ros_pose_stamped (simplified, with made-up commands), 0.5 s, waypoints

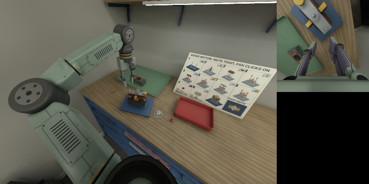R 697 91 1023, 1 1 -100, -53 85 0, 36. Base. Head 3 42. Camera 240 5 1349, 74 4 -67, 5 -100 0
pose: {position: {x: 0.6967, y: 0.0914, z: 1.0235}, orientation: {x: -0.277, y: 0.961, z: 0.001, w: 0.006}}
gripper: {position: 0.0365}
base: {forward: 0.0000, left: 0.0000, turn_left: 0.000}
head: {pan: 0.052, tilt: 0.732}

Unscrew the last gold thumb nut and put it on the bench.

pose: {position: {x: 0.6467, y: 0.0053, z: 1.0369}, orientation: {x: 0.223, y: 0.975, z: 0.000, w: 0.000}}
base: {forward: -0.0006, left: -0.0001, turn_left: 0.000}
head: {pan: 0.054, tilt: 0.723}
